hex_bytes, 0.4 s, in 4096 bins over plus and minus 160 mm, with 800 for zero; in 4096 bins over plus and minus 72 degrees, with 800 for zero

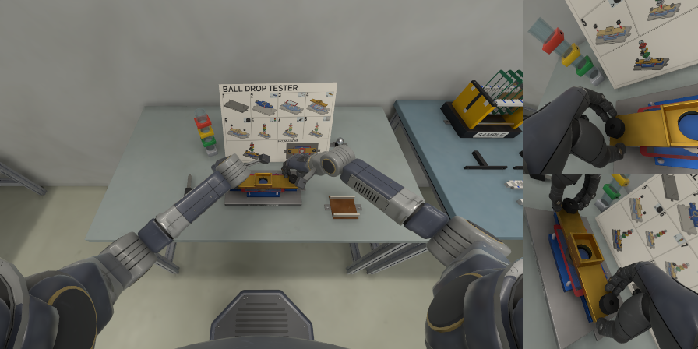R 113 666 426, 1 100 0, -65 1 76, 42, tips 14 18 124, 24 75 125, 6 76 126, -10 40 66, -21 39 59. L -105 665 425, 1 100 -1, 42 -1 -91, 42, tips 15 -18 124, 24 -75 125, 6 -75 125, -10 -40 66, -21 -39 60. Base. Head 0 56. Camera 734, 0 83 56, 100 0 0

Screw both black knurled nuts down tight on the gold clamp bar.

7FA7FF7FF80B7F94208D8800800800800800800800800800800800800800800800800800800800800800901800800800800800800800800800800800800800800800800800800800800
